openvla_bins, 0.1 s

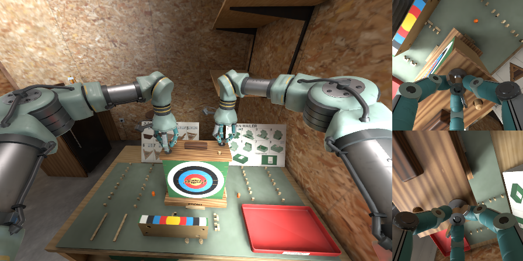R 119 37 588, 0 85 52, 82 -29 49, 16, tips 0 -17 146, 13 8 147, -13 7 146. L -120 63 544, -1 85 53, -92 -21 33, 16, tips 0 16 146, 13 -8 146, -13 -9 146. Base. Camera 714, 0 -85 -53

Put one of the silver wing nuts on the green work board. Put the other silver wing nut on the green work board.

128 128 128 128 128 128 2 128 128 128 128 128 128 128 128 128 128 128 128 128 128 128 1 128 128 128 128 128 128 128 128 128 128 128 128
